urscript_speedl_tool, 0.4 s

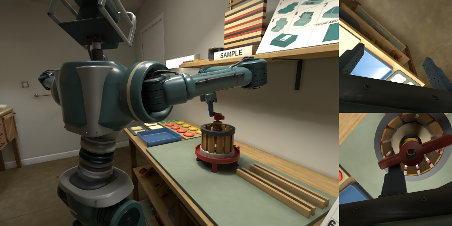R 209 192 889, 16 98 12, 1 12 -99, 0. L -380 108 1062, 0 100 0, -82 0 57, 110. Base. Camera 461, 0 20 98, 100 2 0

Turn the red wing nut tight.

speedl(in_tool([0.140, 0.089, 0.015, 0.00, 0.00, -0.66]), a=5) # right
rq_move(252) # right
speedl(in_tool([0.000, 0.000, 0.000, 0.00, 0.00, 0.00]), a=5) # left
rq_move(0) # left
set_base([0.000, 0.000, 0.000])
